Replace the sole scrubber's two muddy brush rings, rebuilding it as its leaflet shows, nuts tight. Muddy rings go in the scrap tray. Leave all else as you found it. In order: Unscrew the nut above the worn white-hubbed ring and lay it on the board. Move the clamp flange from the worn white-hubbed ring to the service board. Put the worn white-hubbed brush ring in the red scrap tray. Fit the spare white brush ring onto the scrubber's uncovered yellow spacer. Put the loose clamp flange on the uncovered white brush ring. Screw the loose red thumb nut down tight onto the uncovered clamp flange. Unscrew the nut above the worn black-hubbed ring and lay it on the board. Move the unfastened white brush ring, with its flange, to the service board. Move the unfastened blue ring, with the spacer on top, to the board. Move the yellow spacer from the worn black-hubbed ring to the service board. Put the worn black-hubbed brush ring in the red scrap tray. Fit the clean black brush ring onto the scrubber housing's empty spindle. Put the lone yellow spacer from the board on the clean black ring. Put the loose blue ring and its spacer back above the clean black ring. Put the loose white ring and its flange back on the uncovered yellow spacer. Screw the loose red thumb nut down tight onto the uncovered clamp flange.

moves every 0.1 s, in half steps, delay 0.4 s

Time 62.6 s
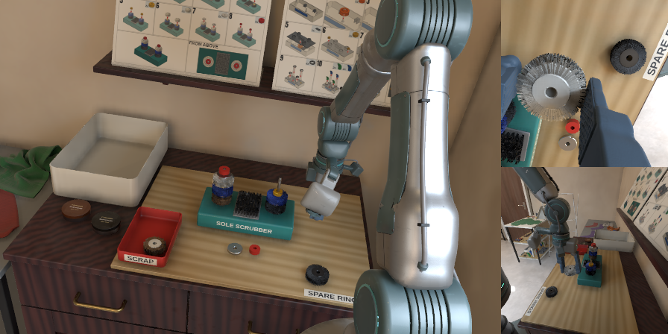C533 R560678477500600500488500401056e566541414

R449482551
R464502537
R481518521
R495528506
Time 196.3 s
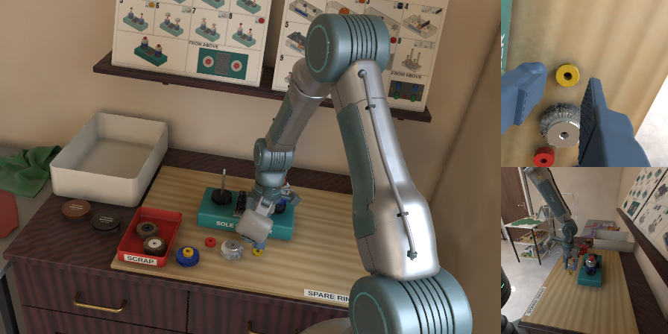C533 R529704471499599489488489401035e546558429

R501526499
R501534499
R501532499
R501524501
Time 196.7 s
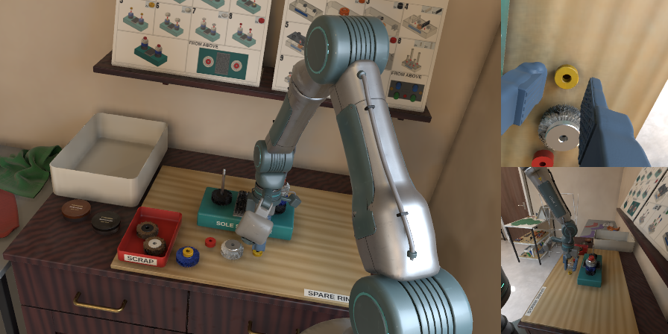C533 R529704471499599489488489401035e546558430

R503514503
R503504503
hold
R503502500500500500465
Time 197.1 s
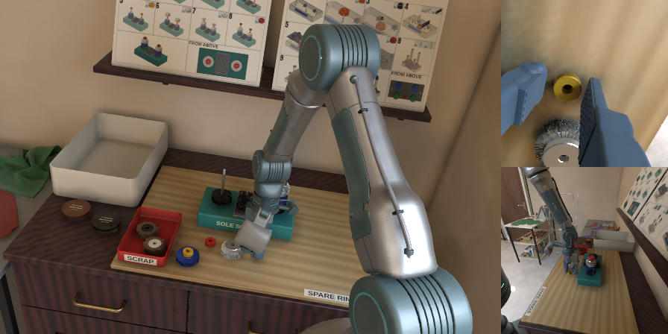C533 R529712471499599489488489401035e545563434

hold
hold
hold
hold
hold
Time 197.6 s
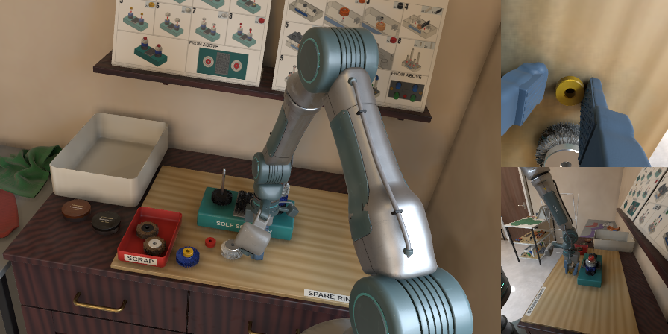C533 R529713471499599490488490401035e545565435

hold
hold
R503482497
R501460499
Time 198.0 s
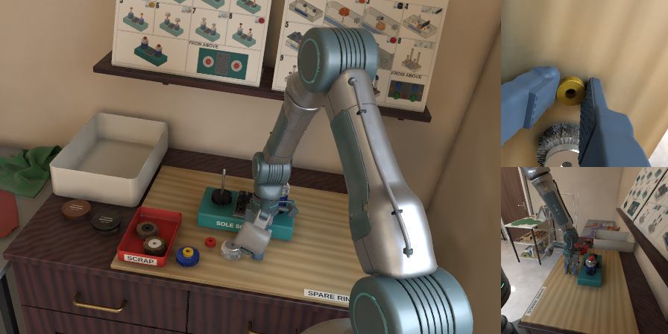C533 R529713472499599489488489401024e545565435

R499426501
R493404507
R484394521
R475396534
R467402548
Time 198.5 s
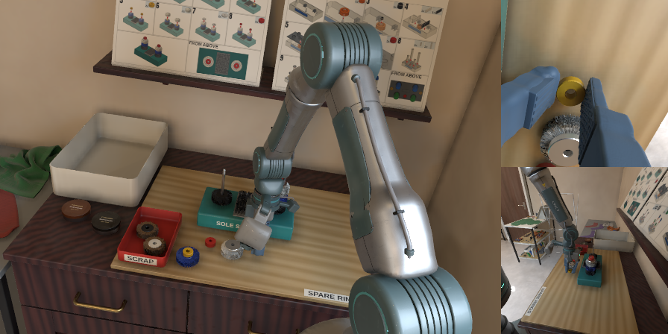C533 R529707472499599490488489401024e545562433

R458410559
R450422568
R444434574
R442446579
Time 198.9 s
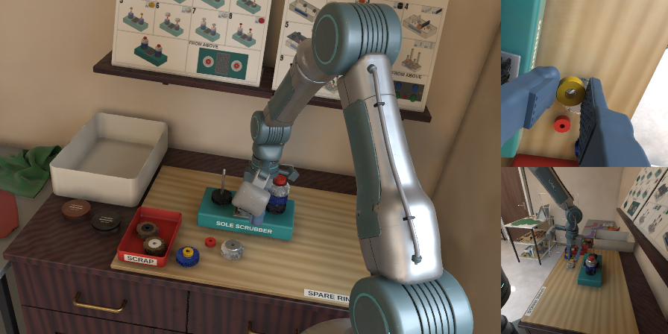C533 R525686477499599490488490401024e547552424

R440460581
R448480572
R459498557
R477516531
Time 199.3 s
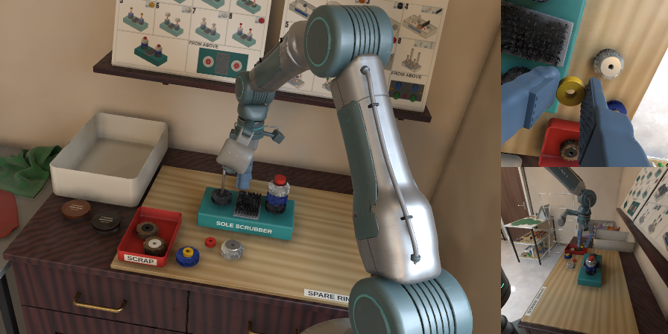C533 R514671492499599489488489401024e545553424

R492526512
R500520500
hold
R503498497
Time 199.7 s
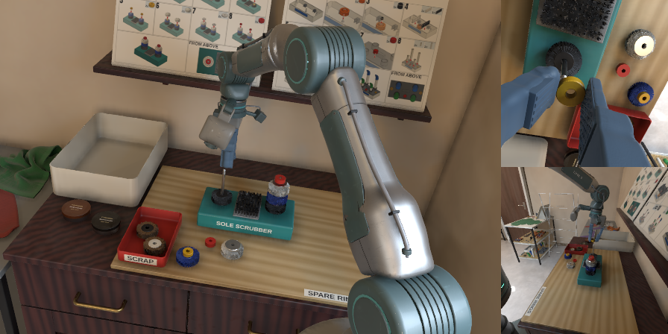C533 R503668507499599489488489401024e539564432

hold
hold
R504500498
R504504498
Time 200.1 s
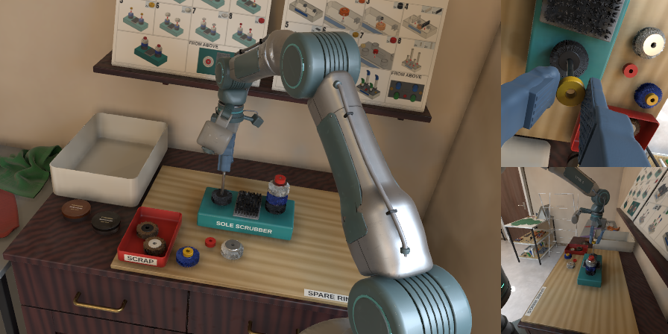C533 R503671507499599489488489401024e538567434

R503508497
R501514499
R501524499
R503536497
R503550497
R501560499501502501500
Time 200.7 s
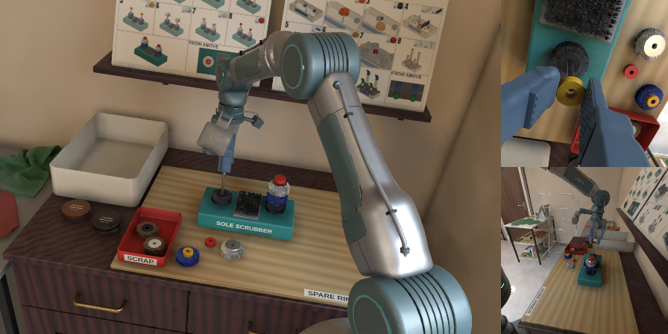C533 R503673507499599489488489401024e538567434

R501564499
R503554497
R503538497
R503522497501500501511
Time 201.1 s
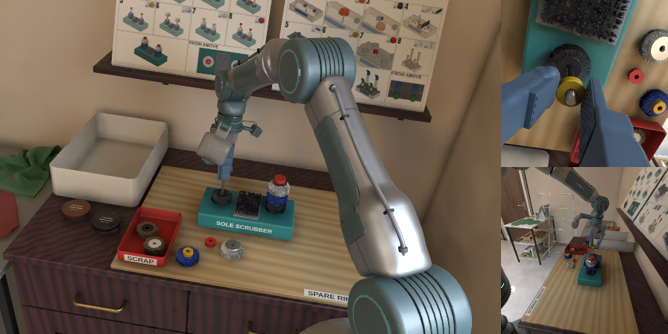C533 R503680507499599489488489401024e537571437

R504510498500500500500
hold
R501500499
hold
